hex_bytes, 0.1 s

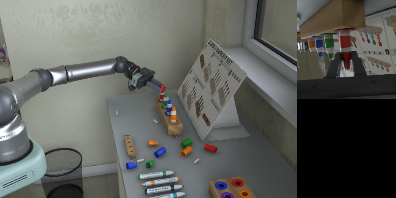R 38 661 1385, 79 30 -53, 56 0 83, 21. Base. Camera 763, -1 46 89, 100 2 0

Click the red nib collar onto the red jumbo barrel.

7EA8047FB800800800FF3800800800
